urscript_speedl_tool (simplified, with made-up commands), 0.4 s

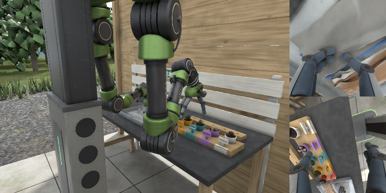R 227 307 854, 0 100 0, -90 0 -43, 126, tips 0 -75 145, 12 74 146, -12 74 146. L 12 496 1352, 0 100 0, 16 0 99, 16, tips 0 17 146, 12 -16 147, -12 -16 147. Base. Camera 1320, 0 25 97, 100 1 0

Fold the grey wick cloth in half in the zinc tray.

right: speedl(in_tool([0.000, 0.000, 0.000, 0.00, 0.00, 0.00]), a=5)
right: rq_move(0)
right: set_thumb([0.000, 0.000, 0.000])
right: set_index([0.000, 0.000, 0.000])
right: set_middle([0.000, 0.000, 0.000])
left: speedl(in_tool([-0.012, 0.007, 0.000, 0.00, 0.00, -0.04]), a=5)
left: rq_move(222)
left: set_thumb([0.000, 0.000, 0.000])
left: set_index([0.000, -0.003, 0.001])
left: set_middle([0.000, 0.000, 0.000])
set_base([0.000, 0.000, 0.000])
